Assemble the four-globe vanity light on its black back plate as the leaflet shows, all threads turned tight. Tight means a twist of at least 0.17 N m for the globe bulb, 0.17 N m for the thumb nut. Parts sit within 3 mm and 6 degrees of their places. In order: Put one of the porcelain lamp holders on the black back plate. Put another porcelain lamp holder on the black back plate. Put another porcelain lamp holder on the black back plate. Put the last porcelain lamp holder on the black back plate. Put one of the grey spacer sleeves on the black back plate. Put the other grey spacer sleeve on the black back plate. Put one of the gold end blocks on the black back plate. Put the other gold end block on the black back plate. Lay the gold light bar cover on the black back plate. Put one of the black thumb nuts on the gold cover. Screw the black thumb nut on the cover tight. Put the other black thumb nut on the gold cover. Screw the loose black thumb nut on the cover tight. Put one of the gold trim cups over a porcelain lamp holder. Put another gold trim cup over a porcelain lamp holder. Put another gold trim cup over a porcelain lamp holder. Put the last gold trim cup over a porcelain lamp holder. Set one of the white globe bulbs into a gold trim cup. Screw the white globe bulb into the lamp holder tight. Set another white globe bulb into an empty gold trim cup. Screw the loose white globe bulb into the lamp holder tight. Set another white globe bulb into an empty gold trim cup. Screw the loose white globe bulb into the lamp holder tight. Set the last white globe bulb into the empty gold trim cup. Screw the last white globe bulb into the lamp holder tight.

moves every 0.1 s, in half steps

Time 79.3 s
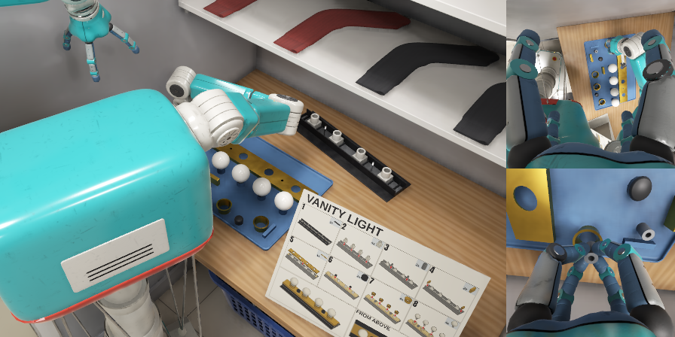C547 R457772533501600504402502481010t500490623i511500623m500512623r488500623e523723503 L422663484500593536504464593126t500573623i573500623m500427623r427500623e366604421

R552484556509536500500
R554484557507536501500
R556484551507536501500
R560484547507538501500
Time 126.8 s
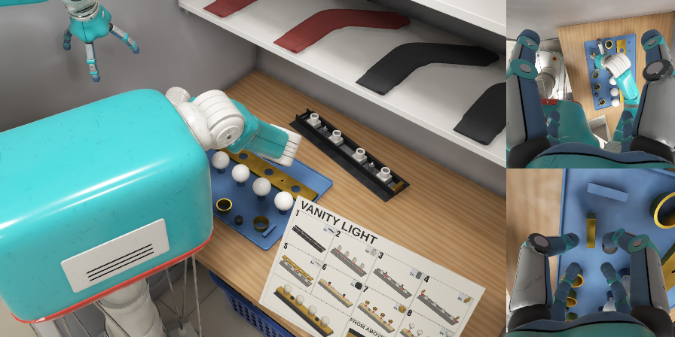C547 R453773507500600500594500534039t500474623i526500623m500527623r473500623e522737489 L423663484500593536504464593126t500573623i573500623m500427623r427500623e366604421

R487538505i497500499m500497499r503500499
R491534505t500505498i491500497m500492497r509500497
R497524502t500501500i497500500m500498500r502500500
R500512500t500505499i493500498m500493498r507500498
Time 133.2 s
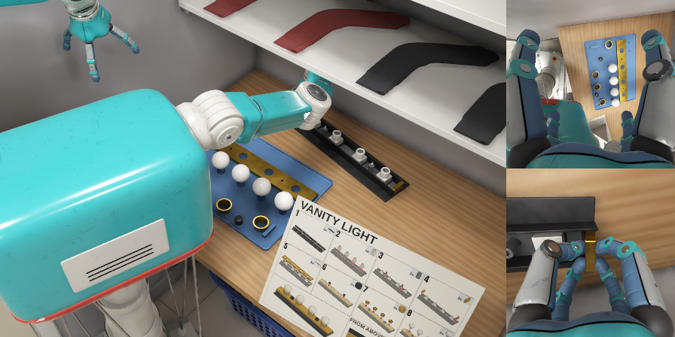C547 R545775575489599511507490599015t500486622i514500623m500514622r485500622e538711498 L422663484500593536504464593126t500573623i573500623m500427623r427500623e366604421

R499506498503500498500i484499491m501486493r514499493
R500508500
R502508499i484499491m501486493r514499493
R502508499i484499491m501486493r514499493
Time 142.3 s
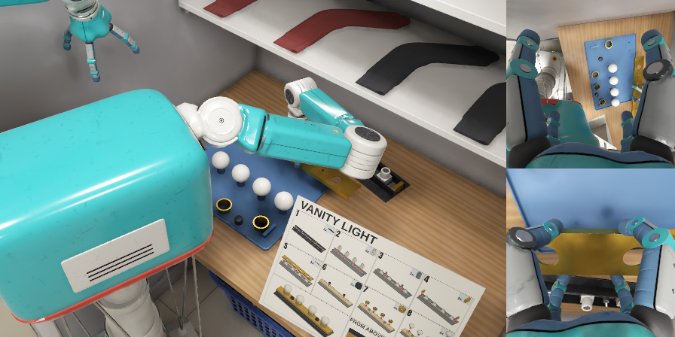C547 R536766512500600497496503600080t500452623i547500623m500546623r454500623e562700447 L423663484500593536504464593126t500573623i573500623m500427623r427500623e366604421

R606488480503508498500e496508443
R605492492503508498500e487534459
R600498515502506499500e488538495
R593504540501506497500
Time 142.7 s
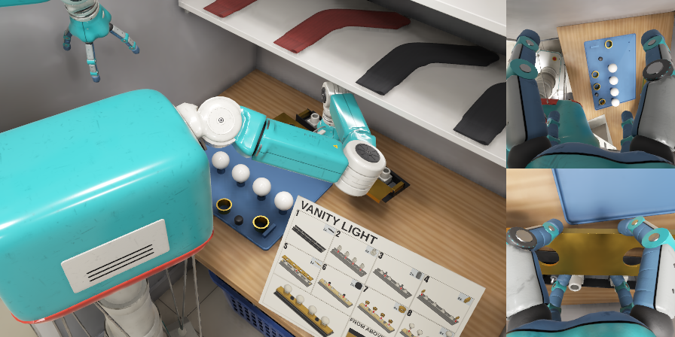C547 R559766513500600500501500600080t500452623i547500623m500546623r454500623e560704439 L423663484500593536504464593126t500573623i573500623m500427623r427500623e366604421

R581506563501506497500
R567506575502506499500
R553512576500506500500
R541518569500506500500
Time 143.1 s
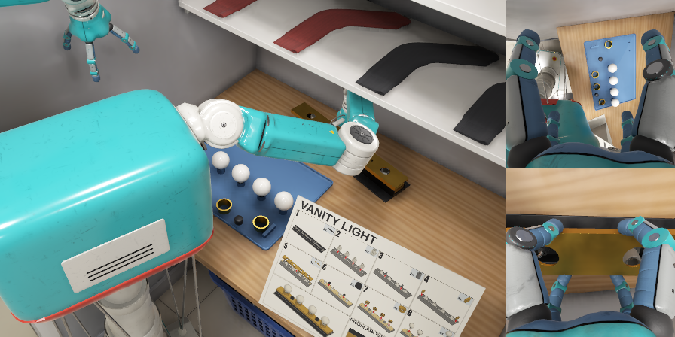C547 R573769529500600500506500600080t500452623i547500623m500546623r454500623e559706455 L423663484500593536504464593126t500573623i573500623m500427623r427500623e366605421

R527520553
R517516531500502500500
R507508512
hold
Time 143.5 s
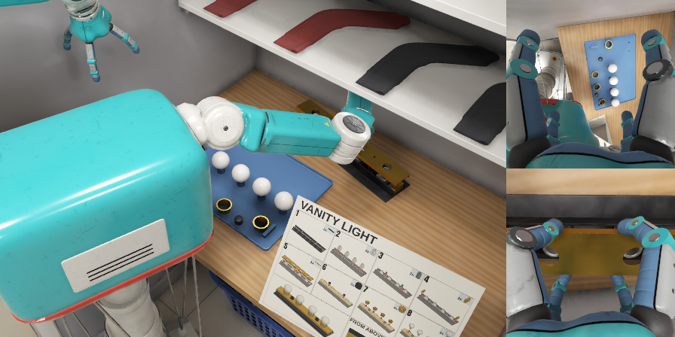C547 R576772536499600500507500600080t500452623i547500623m500546623r454500623e557708466 L423663484500593536504464593126t500573623i573500623m500427623r427500623e366605421

R500496500502500499500
hold
hold
R500502500
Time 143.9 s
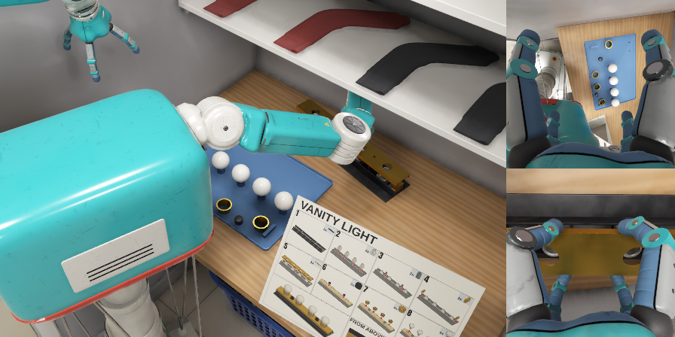C547 R576772536500600500507500600080t500452623i547500623m500546623r454500623e557708466 L423663484500593536504464593126t500573623i573500623m500427623r427500623e366605421

R500506500501500502500
R500508500
R500508500
R500504500
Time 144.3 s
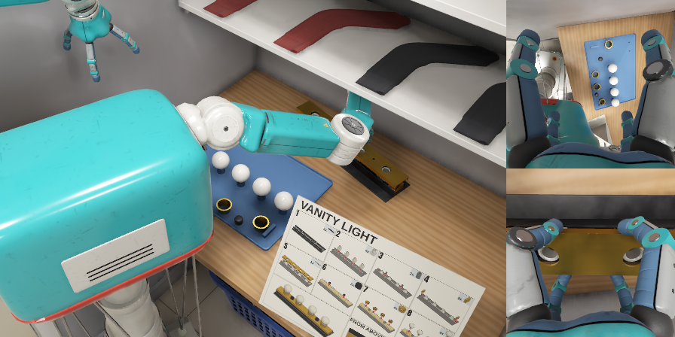C547 R576774536499600501508499600080t500452623i547500623m500546623r454500623e556709466 L423663484500593536504464593126t500573623i573500623m500427623r427500623e366605421

R499502498
R499504498
R499504498
R500504500
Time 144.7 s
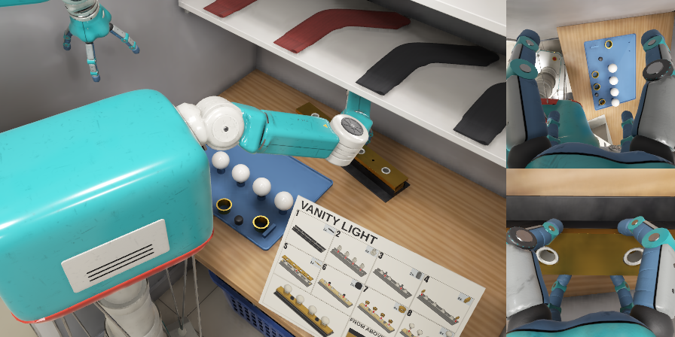C547 R576776536499600501508499600080t500452623i547500623m500546623r454500623e556710466 L423663484500593536504464593126t500573623i573500623m500427623r427500623e366605421

R500506500
R500506500i472499494m501472494r526499495
R500506500i472499494m501472494r526499495
R500506500i472499494m501472494r526499495
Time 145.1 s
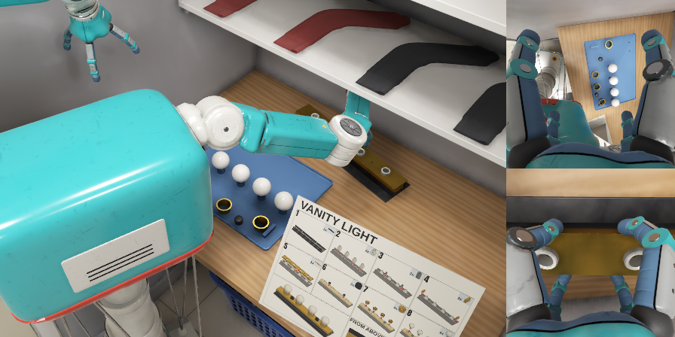C547 R576778536499600501508499600080t500452623i547500623m500546623r454500623e555711467 L423663484500593536504464593126t500573623i573500623m500427623r427500623e366605421

R499506498i472499494m501472494r526499495
R499504498i472499494m501472494r526499495
R499506498i472499494m501472494r526499495
R501506497i472499494m501472494r526499495
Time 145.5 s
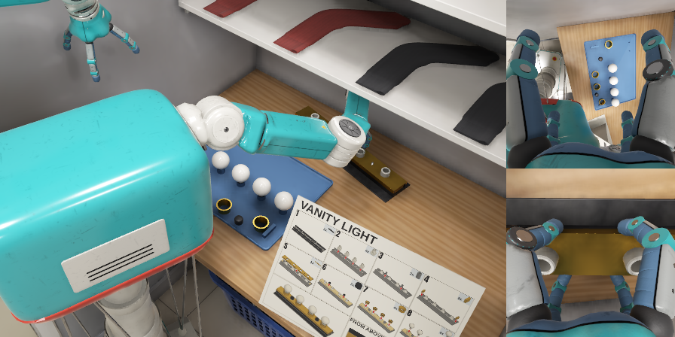C547 R576780536499600501507499600080t500453623i547500623m500546623r454500623e555712467 L423663484500593536504464593126t500573623i573500623m500427623r427500623e366605421

R501504497i472499494m502472494r526499495
Ri472499494m502472494r526498495
R500498500i472498494m502472494r526498495
Ri472498494m502472494r526498495
Ri472498494m502472494r526498495
Ri472498494m502472494r526498495
Ri472498494m502472494r526498495
R498496501i472498494m502472494r526498495
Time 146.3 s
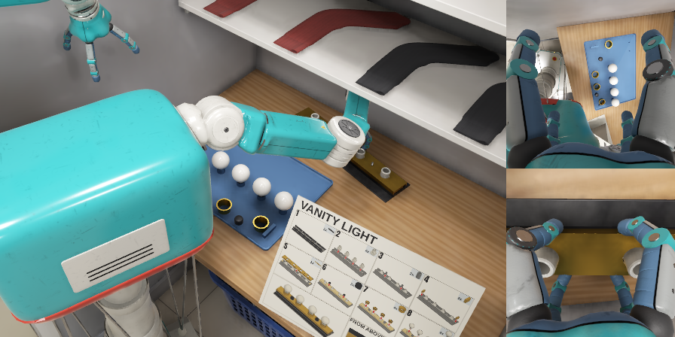C547 R576781536499600501507499600080t500453623i547500623m500546623r454500623e554712467 L423663484500593536504464593126t500573623i573500623m500427623r427500623e366605421

Ri472498494m502472494r526498495
Ri472498494m502472494r526498495
Ri472498494m502472494r526498495
Ri472498494m502472494r526498495
Ri472498494m502472494r526498495
R499498498t500509499i485499498m501486498r514499498
Rt500501500i500500501m500500501r500500501
Rt500499500i501500500m500501500r499500500
Rt500497500i502500500m500502500r498500500
Rt500497500i503500500m500503500r497500500
Rt500494500i506500500m500506500r493500500
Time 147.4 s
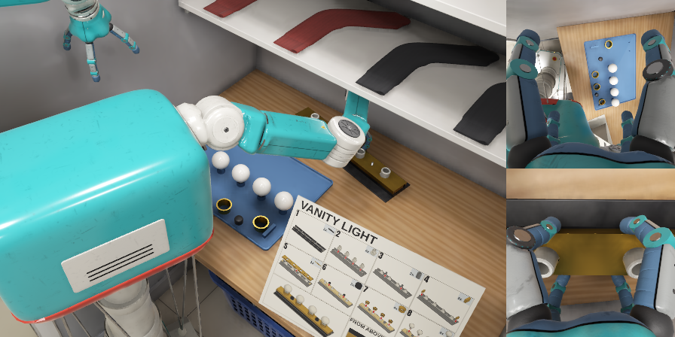C547 R576781536499600501507499600087t500449623i550500623m500550623r451500623e554712467 L423663484500593536504464593126t500573623i573500623m500427623r427500623e366605421

Ri507500500m500507500r493500500
Rt500497500i504500500m500505500
Rm500502500r498500500
hold
R500492500m500499500
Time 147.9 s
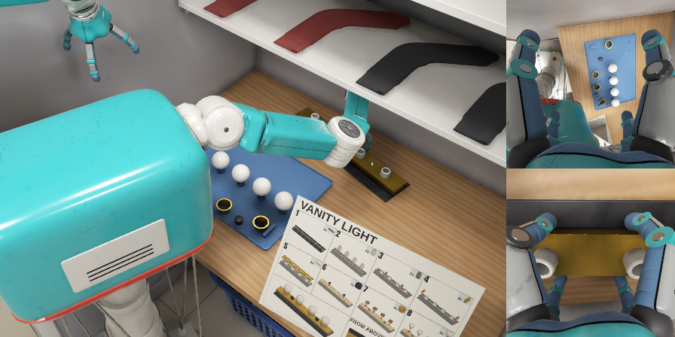C547 R576781536499600501508499600097t500445623i555500623m500555623r445500623e554712467 L423663484500593536504464593126t500573623i573500623m500427623r427500623e366605421

R500482500r501500500
R500476500
R500474500
R500478500
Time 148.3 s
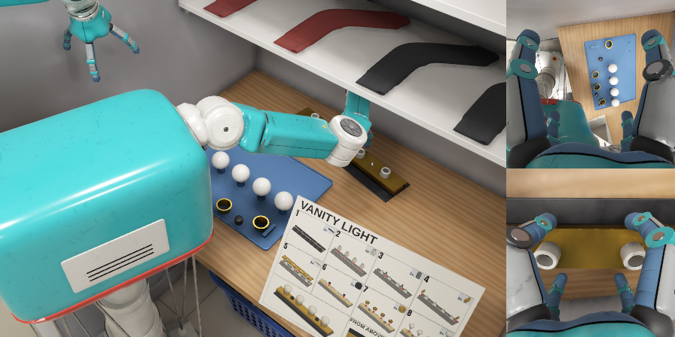C547 R575777536499600501508499600097t500445623i555500623m500555623r445500623e555710467 L423663484500593536504464593126t500573623i573500623m500427623r427500623e366605421

hold
hold
hold
R488484495500496500500t500508500i492500500m500492500r508500500
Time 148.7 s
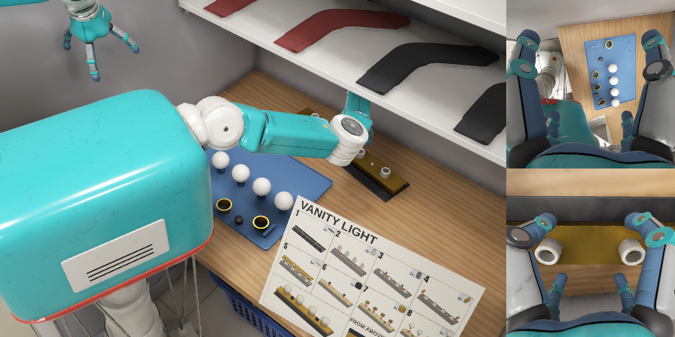C547 R576776536499600501508499600096t500445623i555500623m500555623r445500623e556710466 L423663484500593536504464593126t500573623i573500623m500427623r427500623e366605421

R473468488503492501500t500512500i489500500m500488500r512500500
R449460478504484500500i489500500m500488500r512500500
R426460470507476501500t500507500i488500500m500488500r512500500
R408470471507472501500t500504500i488500500m500488500r512500500
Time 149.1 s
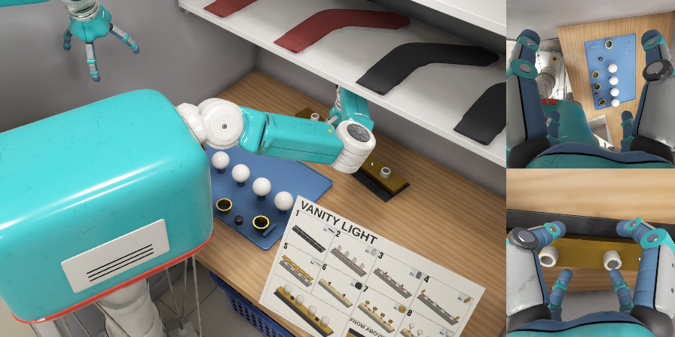C547 R565768532499600504496496600073t500457623i544500623m500543623r457500623e559707457 L423663484500593536504464593126t500573623i573500623m500427623r427500623e366605421

R399484474503472501500t500503500i488500500m500488500r512500500
R392490482501470502500t500509500i488500500m500488500r512500500
R390490488499468503500t500512500i487500500m500487500r512500500
R391490489497468502500t500512500i488500500m500489500r511500500
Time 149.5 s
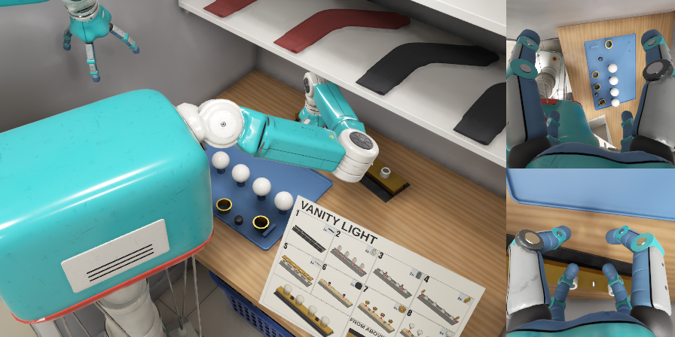C547 R542766527497600505473494596051t500465623i530500624m500529624r471500623e559708452 L423663484500593536504464593126t500573623i573500623m500427623r427500623e366605421

R389490489496468500500t500513500i494500500m500494500r506500500
R390492483496468500500t500504500i497500499m500497499r503500499
R392492475496468500500t500506498i490500496m500490496r510500496
R398492465497470499500t500503500i498500500m500499500r501500500
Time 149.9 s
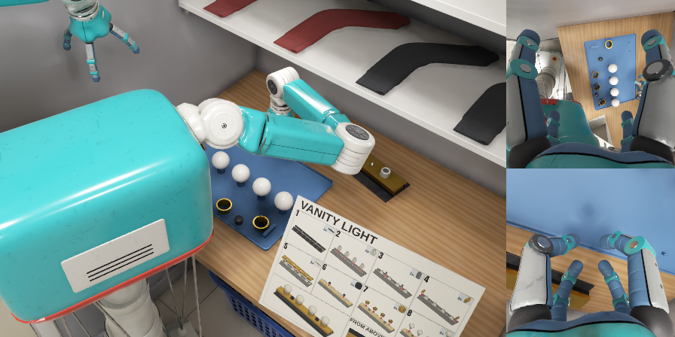C547 R518764522498600501451498587033t500475623i522500623m500521623r478500622e558708459 L423663484500593536504464593126t500573623i573500623m500427623r427500623e366605421

R397492459499468498500t500507498i493500498m500493498r507500498
R400490455499468498500t500511496i487500494m500487494r513500494
R399490458499468498500t500500501i502500501m500503501r497500501
R395492467499468498500t500497502
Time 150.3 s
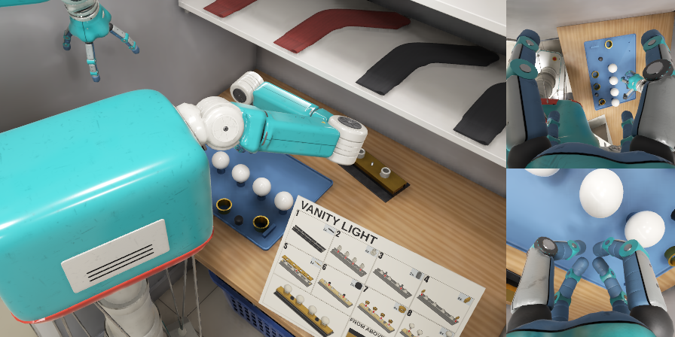C547 R496763512500600501431499573015t500484620i512500619m500512619r488500619e555710468 L423663484499593536504464593126t500573623i573500623m500427623r427500623e366605421

R389494477500466500500e451540580
R388498496500466500500e433548590
R391506510498468501500e424534597
R401520520497470502500e423532584
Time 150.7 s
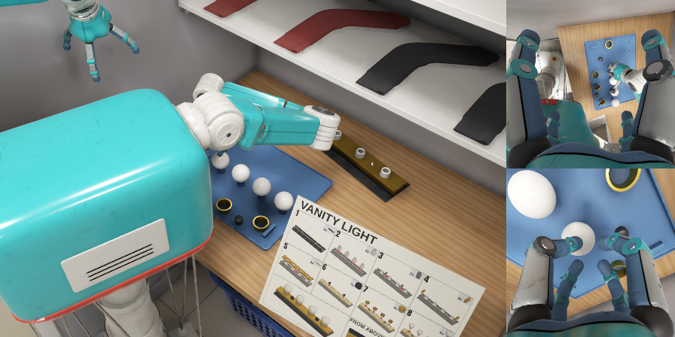C547 R473763510501600501415500553030t500479623i521500623m500521623r478500623e542718488 L422663484499593536504464593126t500573623i573500623m500427623r427500623e366604421

R415532524497472504500i501500500
R440532520499480503500
R466524512500488500500
R484512504
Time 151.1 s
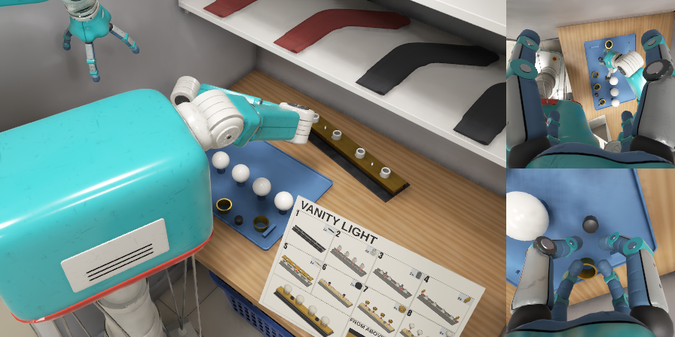C547 R459769515500600500408500540030t500479623i522500623m500522623r478500623e529725496 L422663484500593536504464593126t500573623i573500623m500427623r427500623e366604421

R496502500
R500498500
hold
hold
R501502497
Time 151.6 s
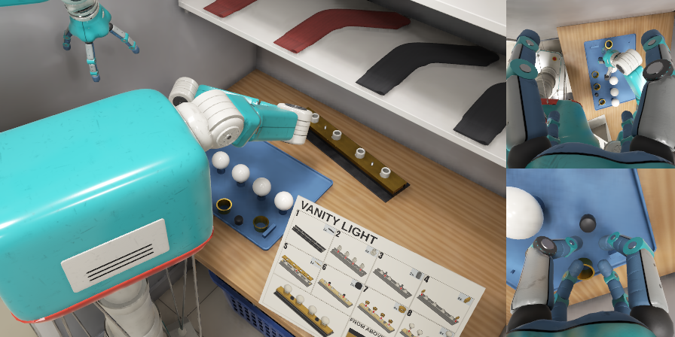C547 R459770515500600500408500539030t500479623i522500623m500522623r478500623e529725497 L422663484500593536504464593126t500573623i573500623m500427623r427500623e366604421

R504510495501502502500
R507524492499506503500
R509534488500508500500
R509542488500508500500
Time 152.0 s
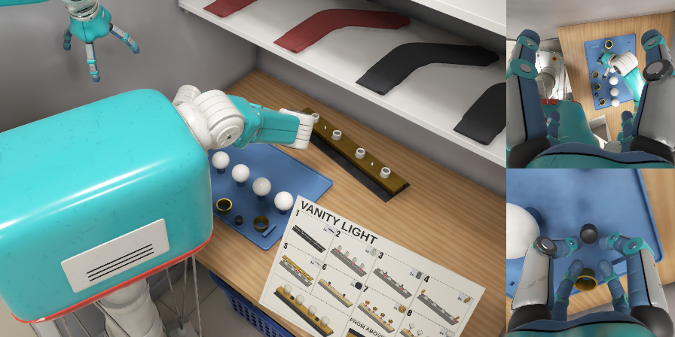C547 R460776513500600500410500543030t500479623i522500623m500522623r478500623e530727494 L423663484500593536504464593126t500573623i573500623m500427623r427500623e366604421

R509544488500508500500
R506534490500506500500
R505524493500504500500
hold
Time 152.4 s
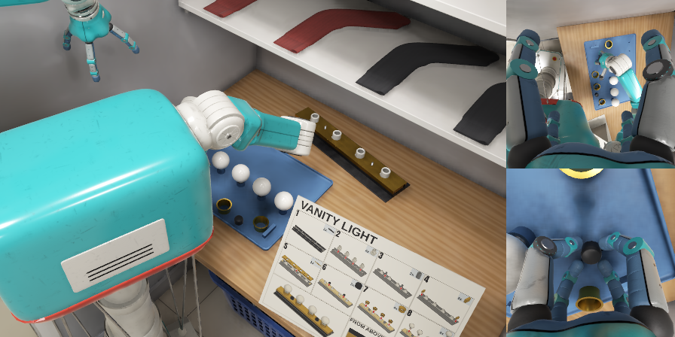C547 R461784512499600500412500547030t500479623i522500623m500522623r478500623e531729490 L422663484500593536504464593126t500573623i573500623m500427623r427500623e366604421

hold
R499498498
hold
Rt500505500i496500500m500496500r504500500
Ri495500500m500495500
Rt500505500r505500500
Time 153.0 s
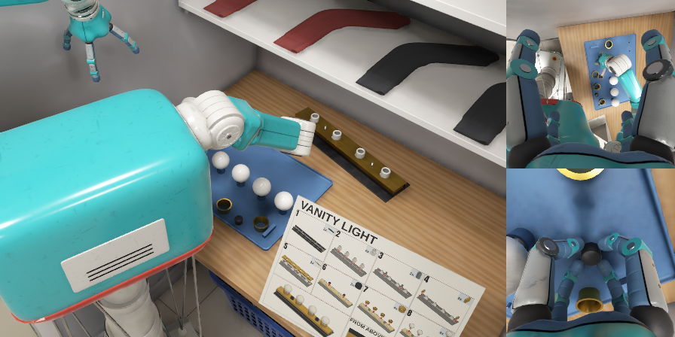C547 R461784512499600500412499547024t500482623i519500623m500520623r480500623e531729489 L422663484500593536504464593126t500573623i573500623m500427623r427500623e366604421

Rt500505500i495500500m500495500r505500500
Rt500501500i495500500m500500499r503500500
Rt500505497i494500497m500493497r506500497
Rt500509495i488500494m500487494r512500494
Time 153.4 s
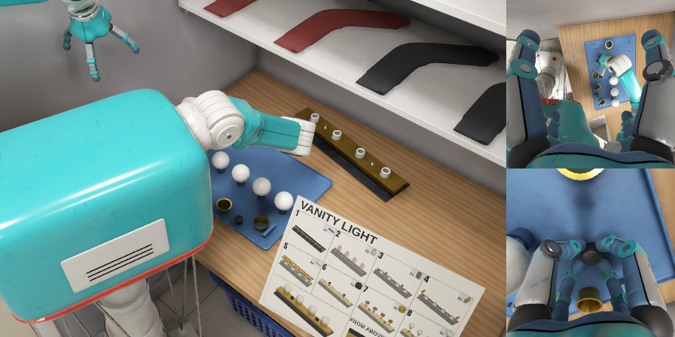C547 R461784512499600500412499547022t500483624i517500624m500519623r482500624e531729490 L422663484500593536504464593126t500573623i573500623m500427623r427500623e366604421

Rt500512493i483500490m500482491r517500491
R502496499t500511494i484500491
R500484500i485500492
R501470502t500510495
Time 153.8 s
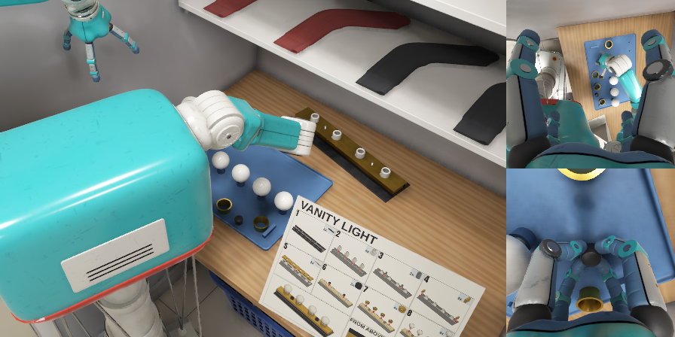C547 R461783512499600500412499547019t500485622i516500622m500517623r483500623e531729490 L423663484500593536504464593126t500573623i573500623m500427623r427500623e366604421

R504452507500502500500
R510438515500506500500
R525430529500514500500
R540428544501520502500
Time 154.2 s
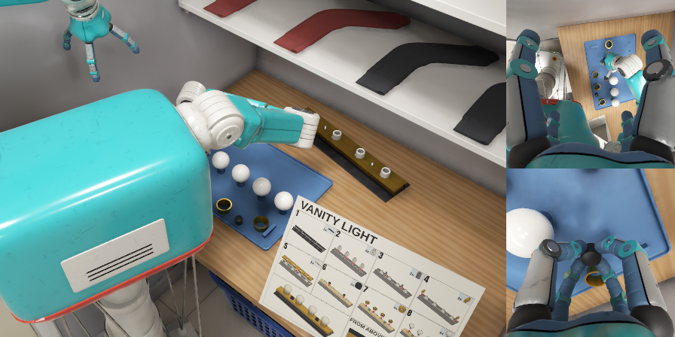C547 R464770515499600500414499551019t500485622i516500622m500517623r483500623e534723493 L422663484500593536504464593126t500573623i573500623m500427623r427500623e366604421

R556436556501528502500
R571448561501532502500
R583468559502532503500e545460473
R590486551500534504500e544470460
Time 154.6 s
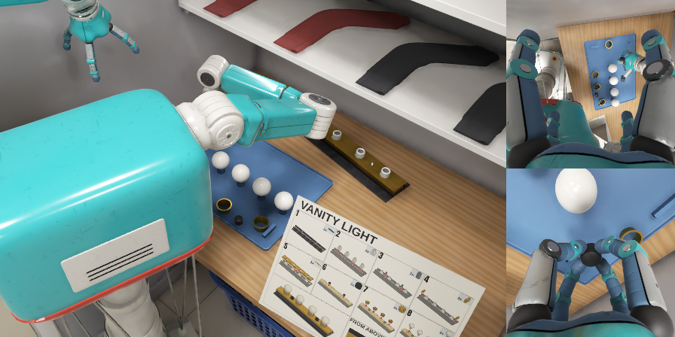C547 R478760528497600501428497569019t500485622i516500622m500517623r483500623e543713491 L422663484500593536504464593126t500573623i573500623m500427623r427500623e366604421

R597496538500534504500e542476452
R601502529502532503500
R603506521502532503500
R601506517504532503500
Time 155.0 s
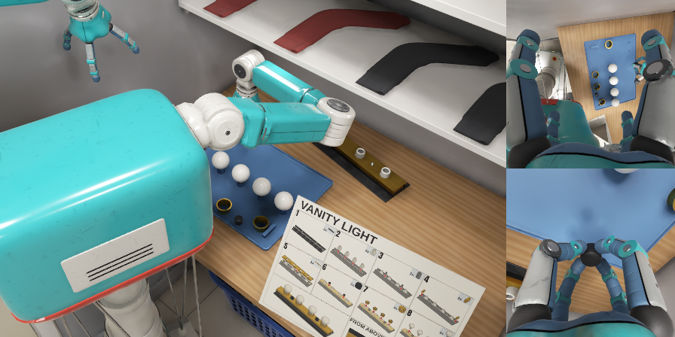C547 R499760535493600502448495585019t500485622i516500622m500517623r483500623e552708479 L422663484500593536504464593126t500573623i573500623m500427623r427500623e366604421

R601508517504530500500
R601510517505530497500
R600512520506530494500
R599514525504530495500
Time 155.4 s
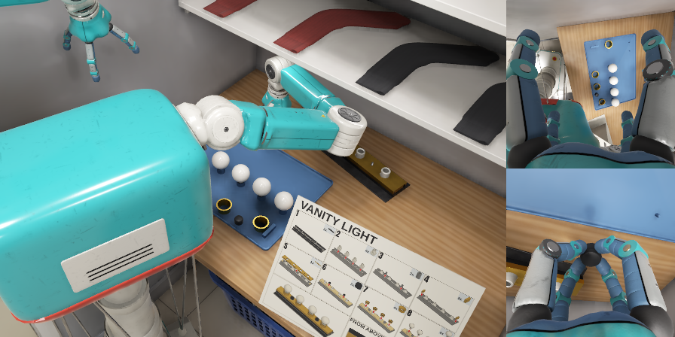C547 R521763540495600507468492595019t500485622i516500622m500517623r483500623e556707470 L423663484500593536504464593126t500573623i573500623m500427623r427500623e366604421

R594516530503528496500
R594516533502528495500
R593518535498528497500
R593520535495526498500
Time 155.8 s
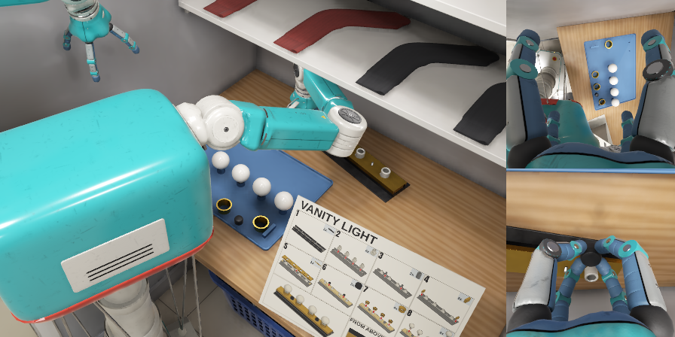C547 R542767548499600508490492599019t500485622i516500622m500517623r483500623e555707472 L423663484500593536504464593126t500573623i573500623m500427623r427500623e366604421

R585520533492524502500
R576516529492522502500
R555510520494516501500
R534506511497510502500
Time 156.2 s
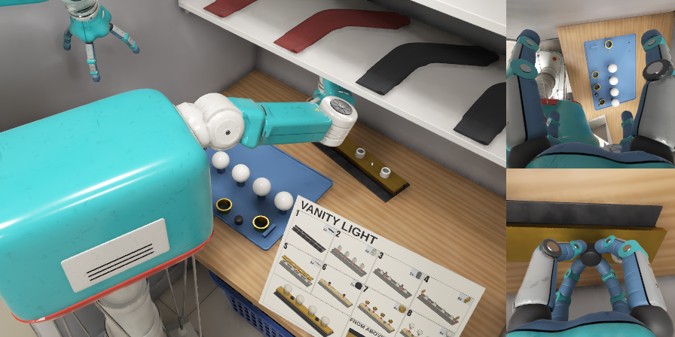C547 R558771555498600502505498600019t500485622i516500622m500517623r483500623e551708481 L423663484500593536504464593126t500573623i573500623m500427623r427500623e366604421

R515502503498506501500i486501492r516501491
R504498500
hold
hold
hold
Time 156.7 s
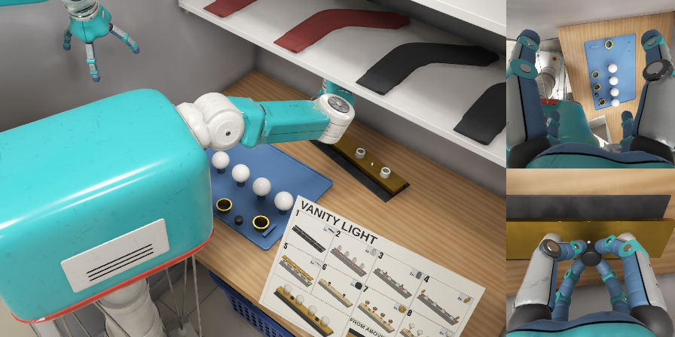C547 R560772556497600502508499600019t500485622i516500622m500517623r484500622e550708483 L423663484500593536504464593126t500573623i573500623m500427623r427500623e366604421

R501502497500500496500i485501493m499484492r516501492
R501508497
R501510497498500497500
R499508498
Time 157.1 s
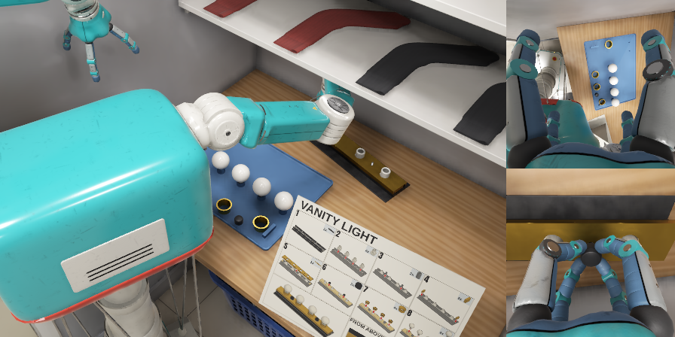C547 R560773555500600501508499600019t500485622i516500622m500517623r484500622e550709483 L423663484500593536504464593126t500573623i573500623m500427623r427500623e366604421

R500508500
R500508500i485501493m499484492r516501492
R500508500i485501493m499484492r516501492
R499508498i485501493m499484492r516501492
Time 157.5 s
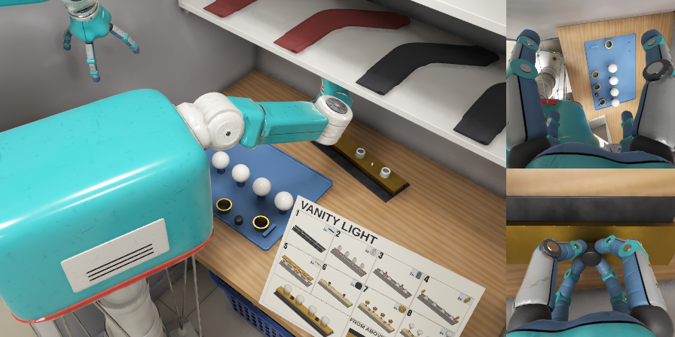C547 R560776555500600501508499600019t500485623i516500623m500517623r483500622e549710483 L423663484500593536504464593126t500573623i573500623m500427623r427500623e366604421

R499508498i485501493m499484492r516501492
R500498500i485501493m499484492r516501492
Ri485501493m499484492r516501492
R500498500i485501493m499484492r516501492
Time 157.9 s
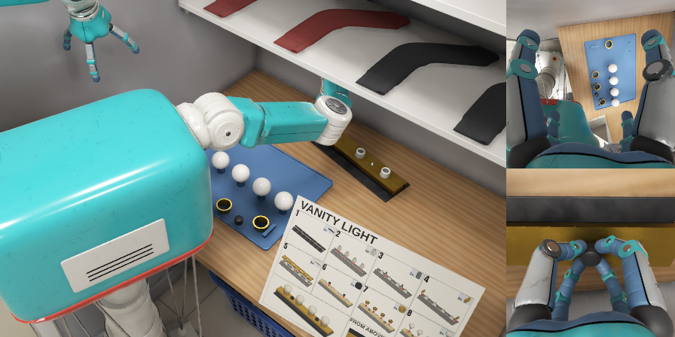C547 R560776555500600501508499600019t500485623i516500623m500517623r483500622e549710484 L423663484500593536504464593126t500573623i573500623m500427623r427500623e366604421

Ri485501492m499484492r516501491
Ri485501492m499484492r516501491
Ri485501492m499484492r516501491
Ri485501492m499484492r516501491
R499498498500516500500i485501492m499484492r516501491
R499498498503542501500i485502492m499484492r516501492
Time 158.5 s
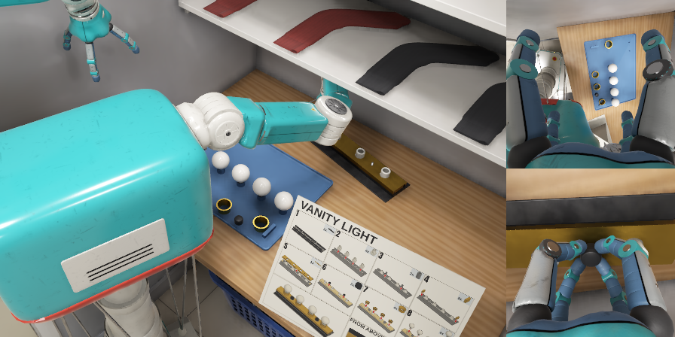C547 R560776555500600501517499599019t500485623i516500623m500517623r483500622e549710483 L423663484500593536504464593126t500573623i573500623m500427623r427500623e366604421

R499498498503568501500i485502492m499484492r516501492
R499498498500590500500i485502493m499484492r516502492
R499498498500600500500t500509496i485502492m499484492r516502492
R499498498502604499500i485502492m499484492r516502492
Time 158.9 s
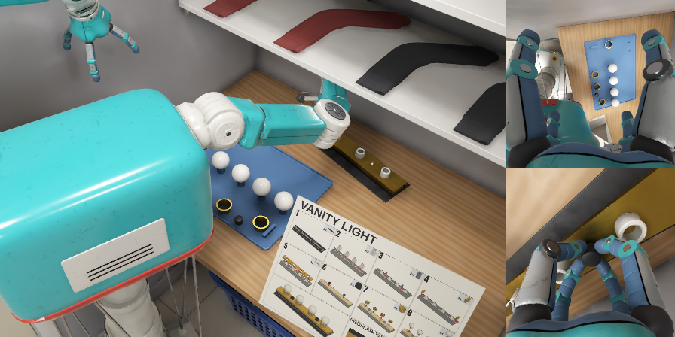C547 R560776555500600501575499566019t500485623i516500623m500517623r483500622e548713483 L423663484500593536504464593126t500573623i573500623m500427623r427500623e366604421

R501498497502606499500i485502492m499484492r516502492
R501500497501604502500i485502492m499484492r516502492
R501500497501604502500i485502492m499484492r516502492
R500500496500604500500i485502492m499484492r515502492
